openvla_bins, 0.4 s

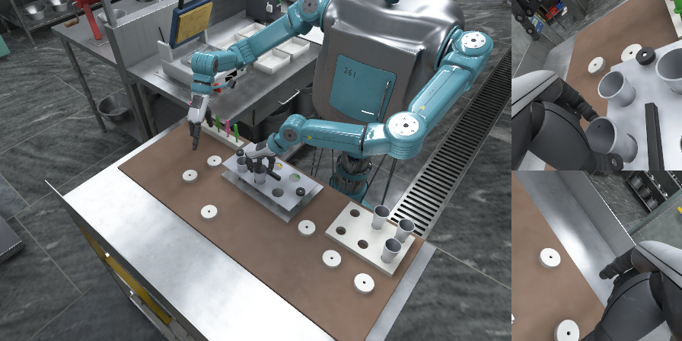R -171 -113 1135, 2 68 73, -36 69 -63, 71, tips 15 -12 123, 15 105 124, 6 43 74. L 12 -2 1132, 4 68 73, 98 11 -14, 24, tips 15 -18 124, 15 -71 125, 6 -44 63. Base. Camera 1798, -2 -68 -73

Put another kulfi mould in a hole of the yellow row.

128 128 128 128 128 128 190 128 128 128 128 128 128 128 128 128 128 136 136 128 128 128 24 128 128 128 128 128 128 128 128 128 128 128 128
